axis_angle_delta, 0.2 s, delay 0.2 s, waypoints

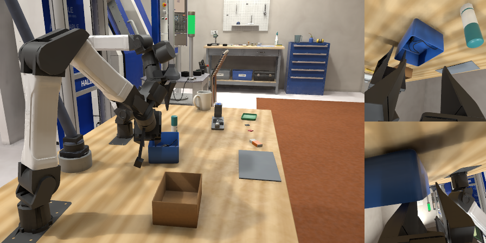R 217 98 51, -13 80 -59, -99 -16 -1, 36. L 218 229 141, 32 -43 -84, 83 55 4, 64. Camera 476 -833 422, -15 95 -29, 99 16 0

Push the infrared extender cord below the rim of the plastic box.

right position: 0.2 -1.0 2.0; rotation: 0.54 -0.06 0.84 0.3; gripper: 3.6
left position: 0.0 0.0 -0.1; rotation: 0.29 0.95 -0.12 0.2; gripper: 7.5
